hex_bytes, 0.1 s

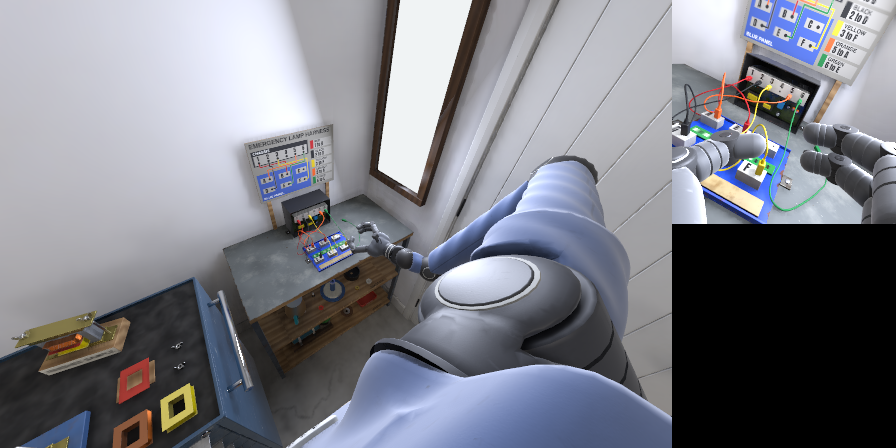R 82 711 734, -69 17 70, 64 -31 70, 34, tips 0 -29 158, 15 28 160, -15 28 160. Base. Head -41 41. Camera 1642, 0 66 75, 100 0 0

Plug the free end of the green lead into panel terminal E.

81085280586C75062BC66800800800800800800800800800800800800800800
